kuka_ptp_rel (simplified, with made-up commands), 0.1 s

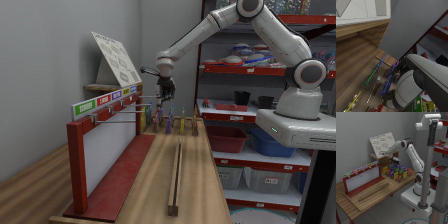R joints 9 38 91 -64 61 96, 687 -228 126, 6 0 -100, 1 -100 0, 51, tips 21 16 177, 21 116 178, 9 62 105, -14 57 91, -30 56 84. Torso joints 588. Base. Camera 540 823 356, 9 -97 -24, -99 -10 4

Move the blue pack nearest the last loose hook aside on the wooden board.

PTP_REL {A1 0.02, A2 -0.09, A3 0.05, A4 0.01, A5 0.00, A6 -0.02}
GRIP(49.2)
SET_thumb({thumb_x 0.1, thumb_y 1.1, thumb_z 0.0})
